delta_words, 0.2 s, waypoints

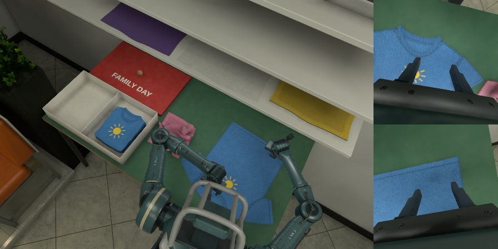R 530 1325 596, 20 94 29, 82 0 -57, 66. L 184 1312 390, 0 100 0, -83 0 56, 66. Base. Camera 1420, 5 87 49, 100 -5 0

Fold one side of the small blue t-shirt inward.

R right 9 down 18 away 15 tipaway 2 tipright 1 close 4 L right 39 down 19 near 28 ccw 4 close 3 B500500500
